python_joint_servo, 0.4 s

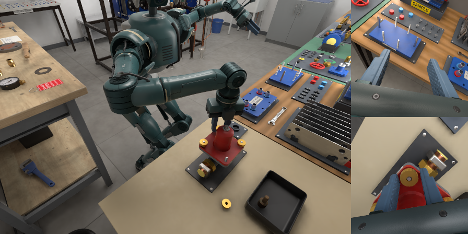R joints 100 60 -94 102 -84 93 -81, 458 -298 897, 1 1 -100, 84 54 1, 34. L joints 122 92 -99 128 -111 64 40, 464 382 1047, 84 0 -55, 0 -100 -1, 60. Torso joints 281. Base. Camera 503 -777 1354, -31 67 -67, 90 43 1
right.servo_j([1.750, 1.041, -1.649, 1.774, -1.461, 1.616, -1.412])
right.gripper.move(0.034)
left.servo_j([2.136, 1.614, -1.723, 2.237, -1.943, 1.119, 0.706])
left.gripper.move(0.060)
torso.move(0.281)
base.move(0.000, 0.000, 0.000)

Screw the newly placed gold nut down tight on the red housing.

right.servo_j([1.743, 1.040, -1.639, 1.776, -1.468, 1.618, -1.971])
right.gripper.move(0.000)
